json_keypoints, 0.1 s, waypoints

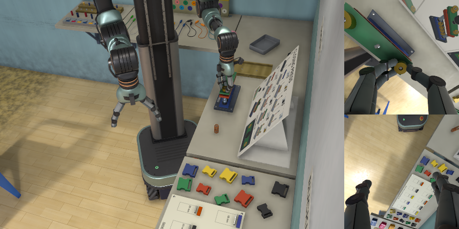R 620 -170 322, 0 0 -100, 0 100 0, 126, tips 0 -75 146, 12 74 147, -12 74 147. L 301 239 120, 0 0 -100, 98 18 0, 17, tips 0 17 145, 12 -16 146, -12 -16 146. Base. Camera 1468 -152 1102, -73 9 -68, 19 98 -8
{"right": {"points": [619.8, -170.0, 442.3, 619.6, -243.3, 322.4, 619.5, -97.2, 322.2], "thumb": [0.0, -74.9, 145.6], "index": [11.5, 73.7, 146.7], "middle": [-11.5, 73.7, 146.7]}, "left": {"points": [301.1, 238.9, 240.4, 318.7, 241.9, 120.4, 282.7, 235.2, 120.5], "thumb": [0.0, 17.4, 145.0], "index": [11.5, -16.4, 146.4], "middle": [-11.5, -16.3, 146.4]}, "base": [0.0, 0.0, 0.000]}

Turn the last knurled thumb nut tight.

{"right": {"points": [619.4, -169.8, 442.5, 619.4, -243.0, 322.5, 619.3, -96.9, 322.4], "index": [11.5, 73.6, 146.8], "middle": [-11.5, 73.6, 146.8]}, "left": {"points": [300.6, 238.9, 242.6, 311.4, 241.0, 122.6, 289.7, 236.4, 122.6], "thumb": [0.0, 12.9, 143.0], "index": [11.5, -12.0, 144.9], "middle": [-11.5, -11.8, 145.0]}, "base": [-0.2, -0.6, 0.000]}
